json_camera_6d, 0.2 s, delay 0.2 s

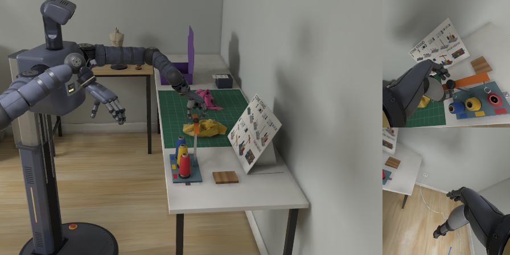R -302 -37 1608, -2 91 42, 96 13 -23, 96, tips 15 -12 123, 21 106 124, 4 106 125, -13 107 122, -28 104 102. L 23 -51 2099, -3 91 42, -96 10 -27, 34, tips 15 -22 124, 24 -72 125, 6 -71 125, -10 -40 66, -21 -40 59. Base. Camera 1903, 2 -91 -42
{"right": {"position": [-0.302, -0.037, 1.608], "rotation": [0.263, -0.403, 0.877, 0.964, 0.132, -0.229], "gripper": 0.096, "thumb": [0.015, -0.012, 0.123], "index": [0.021, 0.106, 0.124], "middle": [0.004, 0.106, 0.125], "ring": [-0.013, 0.107, 0.122], "little": [-0.028, 0.104, 0.102]}, "left": {"position": [0.023, -0.051, 2.099], "rotation": [0.289, 0.411, -0.864, -0.957, 0.095, -0.274], "gripper": 0.034, "thumb": [0.015, -0.022, 0.124], "index": [0.024, -0.072, 0.125], "middle": [0.006, -0.071, 0.125], "ring": [-0.010, -0.040, 0.066], "little": [-0.021, -0.040, 0.059]}, "base": [0.000, 0.000, 0.000]}

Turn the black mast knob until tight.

{"right": {"position": [-0.302, -0.037, 1.608], "rotation": [0.263, -0.404, 0.876, 0.964, 0.132, -0.229], "gripper": 0.096, "thumb": [0.015, -0.012, 0.123], "index": [0.021, 0.106, 0.124], "middle": [0.004, 0.106, 0.125], "ring": [-0.013, 0.107, 0.122], "little": [-0.028, 0.104, 0.102]}, "left": {"position": [0.022, -0.046, 2.102], "rotation": [0.905, 0.210, -0.370, -0.424, 0.369, -0.827], "gripper": 0.034, "thumb": [0.015, -0.022, 0.124], "index": [0.024, -0.072, 0.125], "middle": [0.006, -0.072, 0.125], "ring": [-0.010, -0.040, 0.066], "little": [-0.021, -0.039, 0.059]}, "base": [0.000, 0.000, 0.000]}
